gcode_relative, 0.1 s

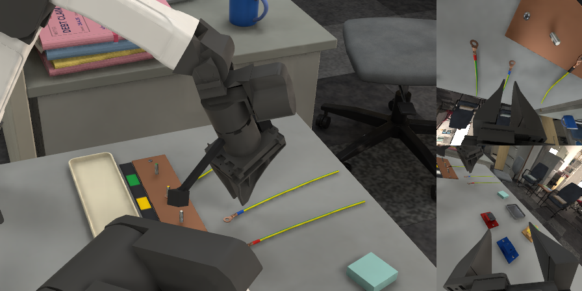R 302 -368 121, 74 59 -32, 65 -52 55, 75. L 426 66 37, 42 8 -91, -19 98 0, 18. Camera 6 -655 696, 39 73 -56, 89 -46 2

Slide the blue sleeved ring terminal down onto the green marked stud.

T2 G91 G1 X1.0 Y-1.0 Z-5.1
